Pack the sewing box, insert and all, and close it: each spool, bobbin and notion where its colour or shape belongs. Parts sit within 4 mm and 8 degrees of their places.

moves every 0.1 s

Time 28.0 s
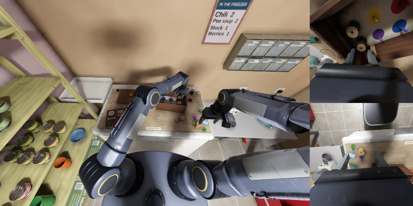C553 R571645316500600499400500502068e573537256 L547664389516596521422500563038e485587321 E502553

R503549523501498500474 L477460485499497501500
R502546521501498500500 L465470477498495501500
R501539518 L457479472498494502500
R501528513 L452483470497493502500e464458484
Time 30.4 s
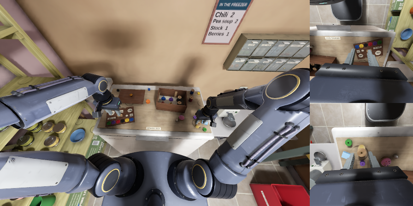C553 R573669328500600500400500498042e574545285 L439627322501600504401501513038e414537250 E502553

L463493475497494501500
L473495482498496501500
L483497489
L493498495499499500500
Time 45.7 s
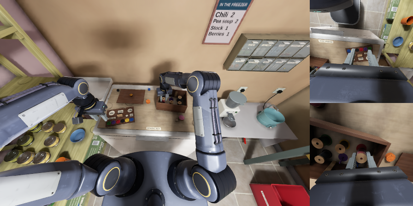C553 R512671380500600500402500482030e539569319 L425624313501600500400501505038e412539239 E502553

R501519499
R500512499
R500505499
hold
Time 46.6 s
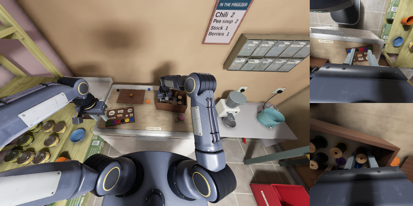C553 R512677380500600500402500482038e538573321 L425624313501600500400501505038e412539239 E502553

R501498499
R500490499
R500480499
R500464499
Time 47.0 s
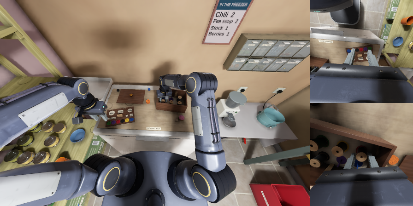C553 R512673380500600500402500482038e538571320 L425624313501600500400501505038e412539239 E502553

R502453500
R510455503501501500500
R521465509501503500504
R537481516502505500500
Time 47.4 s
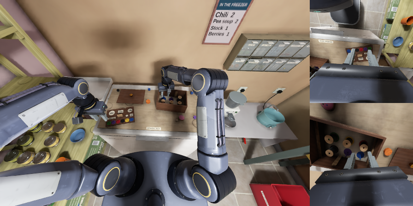C553 R516656382500600501401500483038e542563315 L425624313501600500400501505038e412539240 E502553

R549494521503507501500
R555501523503507501500
R554501524503507500500
R553501524503507500500
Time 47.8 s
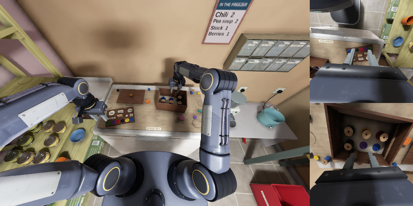C553 R537655391499600505400500493042e551566317 L425624313501600500400501505038e411539239 E502553

R554501524503508500500
R554503523503508500500
R552505523504507500500
R552512523504507500500
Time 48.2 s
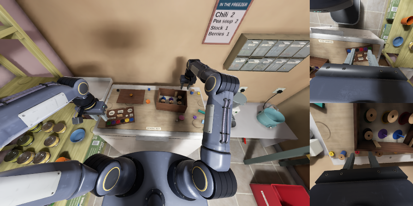C553 R559656401500600509400500504042e559574321 L425624312501600500400501505038e411539239 E502553

R549519522503507499500
R544524519503506499500
R537523516503505500500
R526517511502504500500
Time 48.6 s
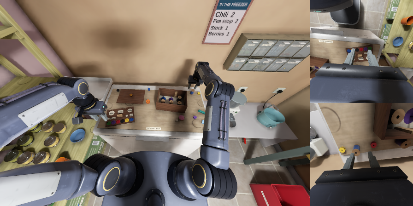C553 R577665409501599513401500512042e566588326 L425624312501600500400501505038e411539239 E502553

R516511506
R507505502501501499500
R502501500
hold
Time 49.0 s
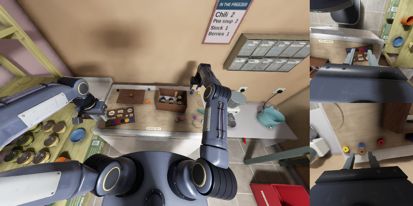C553 R582669411502599514401500515042e567594327 L425624312501600500400501505038e411539239 E502553

hold
hold
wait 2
R499499499
hold
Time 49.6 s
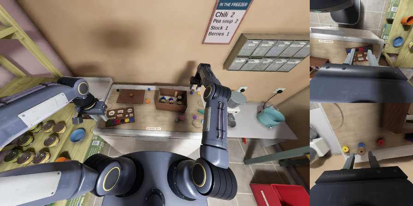C553 R581668411502599514401500515042e567594327 L425624312501600500400501505038e411539239 E502553

hold
R500499498
hold
R500502498
R500509498
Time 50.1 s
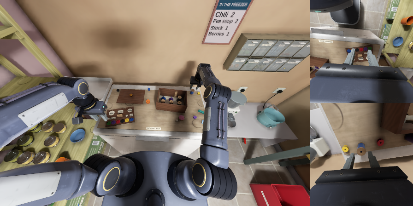C553 R581669411502599514401500515042e567593327 L425624312501600500400501505038e411539239 E502553

R500516498
R500519498
R500516498
R500511499
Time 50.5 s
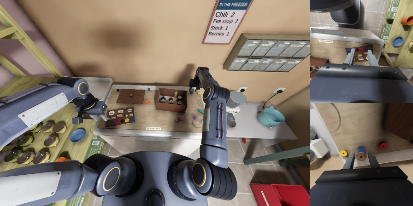C553 R581676411502599514401500515042e567596328 L425624312501600500400501505038e411539239 E502553

R500505499
hold
hold
R500499499500500500485
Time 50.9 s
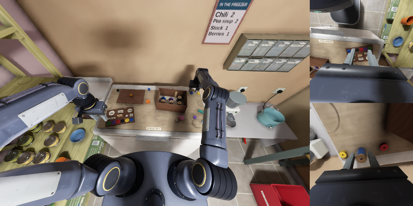C553 R581677411502599514401500515042e567597328 L425624312501600500400501505038e411539239 E502553

hold
hold
hold
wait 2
R500498499
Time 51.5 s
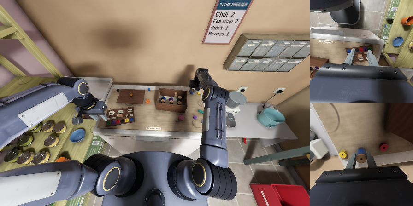C553 R581678411502599514401500515031e567598328 L425624312501600500400501505038e411539239 E502553

R498492498
R495484497
R485473495500498500500
R474465493500496500500
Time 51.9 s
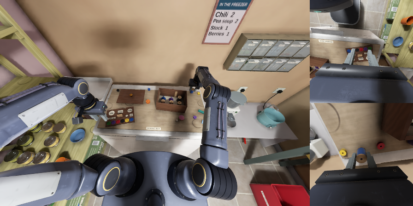C553 R579672410502599514401500514031e566592327 L425624312501600500400501505038e411539239 E502553

R466460491500495500500
R463461489500495500500
R461465488500494501500
R459469488500494501500
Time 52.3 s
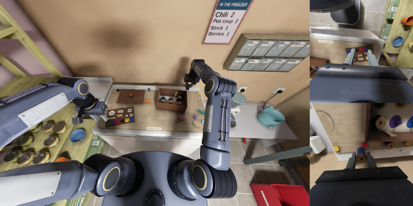C553 R564656406501599514400500506031e561577322 L425624312501600500400501505038e411539239 E502553

R454476487500493500500
R450485487499493500500
R447493486499492500500
R449497486500492500500
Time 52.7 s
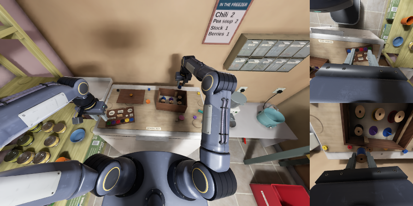C553 R544650402500599514400500496031e553569319 L425624313501600500400501505038e412539239 E502553

R448499486500492500500
R448500485500493501500
R454501487500494501500
R462501489500494500500
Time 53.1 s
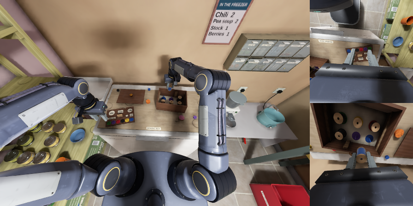C553 R525650397498599514401500487031e544566317 L425624313501600500400501505038e412539239 E502553

R472502492500495500500
R484502495
R493501497
hold
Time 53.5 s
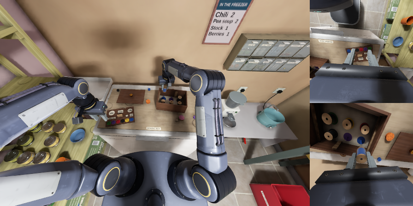C553 R514651394497599513402500482031e540566317 L425624313501600500400501505038e412539239 E502553

hold
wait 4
R502499499
hold
R501499499
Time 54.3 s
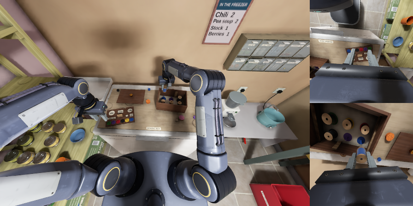C553 R515651394497599513402500482031e541566317 L425624313501600500400501505038e412539239 E502553

hold
R500501499
R500508499
R501517499
R501526499
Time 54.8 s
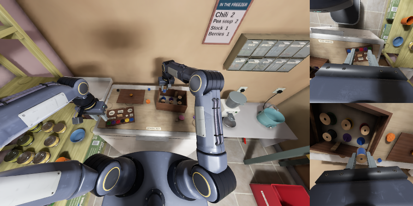C553 R515654394497599513402500482031e540567318 L425624313501600500400501505038e412539239 E502553

R501529499
R501526499
R501518499
R501513499
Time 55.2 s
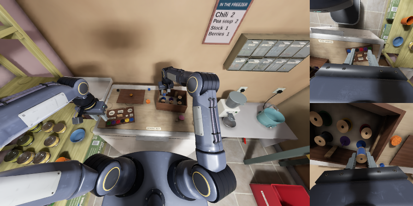C553 R515665394497599513402500482031e540571320 L425624312501600500400501505038e412539239 E502553

R501514499
R500519499
R500523499
R500519499
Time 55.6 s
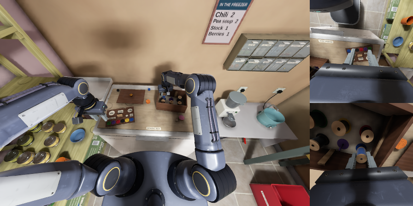C553 R515673394497599513402500482031e539575323 L425624312501600500400501505038e412539239 E502553

R501511499
R501505499
hold
hold
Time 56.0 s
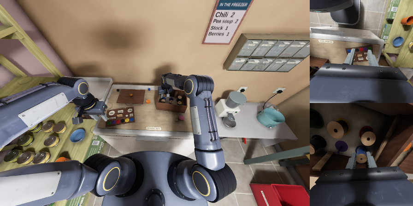C553 R515676395497599514402500482031e539577323 L425624313501600500400501505038e412539239 E502553

R501499499500500500510
R501499499500500500507
hold
hold
hold
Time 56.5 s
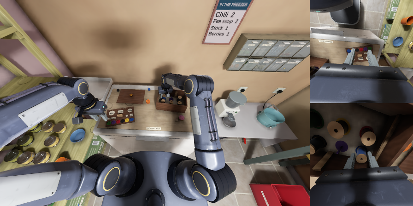C553 R515676394497599513402500482038e539577323 L425624313501600500400501505038e412539239 E502553

R500492499
R500484499
R500469499
R501459500500499500500
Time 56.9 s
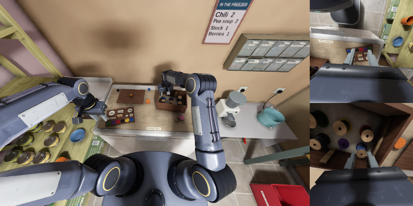C553 R515667394497599514402500482038e539574322 L425624312501600500400501505038e412539239 E502553

R505454503500497500500
R511461507500495500504
R522475515500491500500
R531488524500486500500
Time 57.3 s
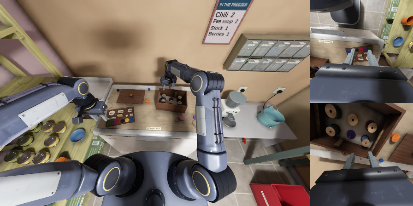C553 R521654399496599513404500472042e543569320 L425624313501600500400501505038e412539240 E502553

R536500528500483500500
R535503527500483500500
R530505522500486500500
R522506516501489500500
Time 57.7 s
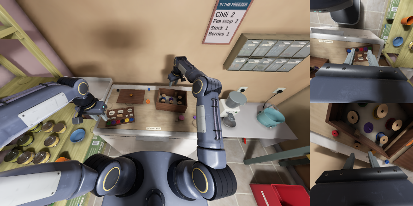C553 R534655410493599512413500452042e549581326 L425624312501600500400501505038e411539239 E502553

R513512509501493500500
R507518504
R502518501
R501513500
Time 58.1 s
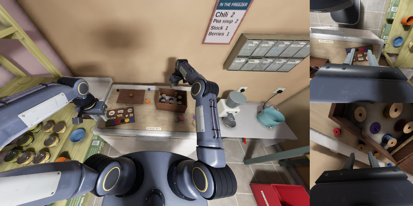C553 R536661412493599512415500448042e550588328 L425624312501600500400501505038e411539239 E502553

R500507499
hold
hold
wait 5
R500505498500500500496
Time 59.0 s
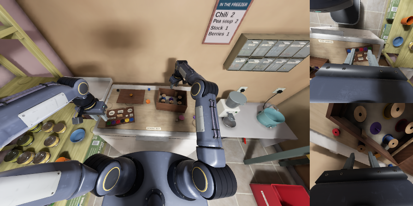C553 R536663412493599512415500448042e550588329 L425624312501600500400501505038e412539239 E502553

R500513498
R501521498
R501525499
R501523498
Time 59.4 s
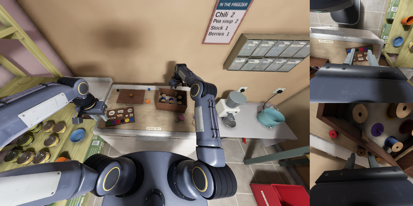C553 R536671412493599512415500448038e550592330 L425624312501600500400501505038e411539239 E502553

R500518499
R500512499
R500508499
R501503499
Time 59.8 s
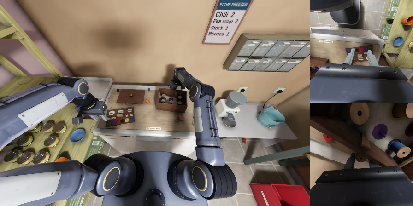C553 R536677412493599512415500448038e550595330 L425624312501600500400501505038e412539239 E502553

hold
hold
R500499499500500500489
hold
hold
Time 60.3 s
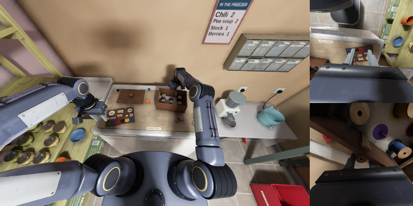C553 R536678412493599512415500448037e550595330 L425624312501600500400501505038e412539239 E502553

hold
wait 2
R501497499
R501491499
R500482499
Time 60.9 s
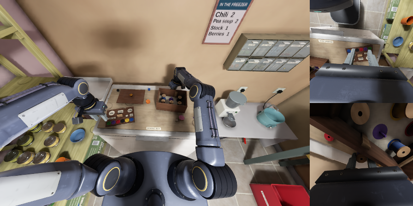C553 R536675412493599512415500448030e550594330 L425624312501600500400501505038e411539239 E502553

R500467498
R500454498
R500448497
R499451496500501500500
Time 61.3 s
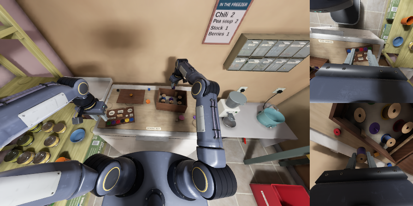C553 R536660411493599512415500448030e550586328 L425624312501600500400501505038e411539239 E502553

R498462490500505500500
R496477482500509500500
R494487473500514500500
R493494467500517500500
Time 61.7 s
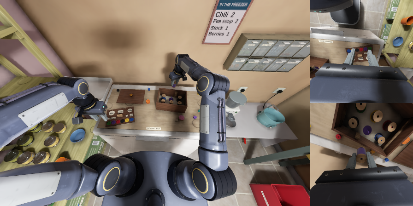C553 R534649403495599513408500462030e551574322 L425624312501600500400501505038e411539239 E502553

R493499465500517500500
R494503470499514500500
R496505479499510501500
R498505487500507501500
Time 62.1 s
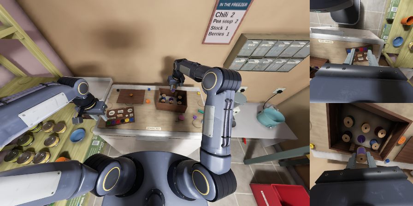C553 R532650393497599514402500479030e550563314 L425624313501600500400501505038e412539240 E502553

R499503493
hold
hold
R501499499
R501501499
